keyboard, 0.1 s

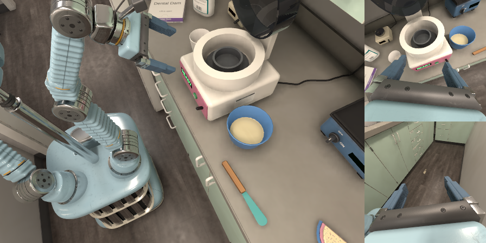R -638 585 -86, 67 46 -58, -61 -11 -79, 94. L -70 389 409, 71 68 19, -4 31 -95, 94. Camera 1541, -8 88 46, 100 9 0

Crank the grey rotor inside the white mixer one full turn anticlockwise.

esc
